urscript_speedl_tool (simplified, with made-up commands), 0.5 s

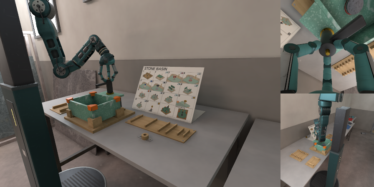R -208 170 1009, -3 100 0, -92 -2 38, 30, tips 0 -23 151, 21 12 151, -20 11 151. Base. Camera 383, -2 26 96, 100 7 0

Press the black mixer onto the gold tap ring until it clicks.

speedl(in_tool([-0.001, -0.001, 0.026, 0.00, 0.00, 0.00]), a=5)
rq_move(192)
set_thumb([0.000, 0.000, -0.002])
set_index([0.000, 0.000, 0.006])
set_middle([-0.002, 0.000, 0.003])
set_base([0.000, 0.000, 0.000])
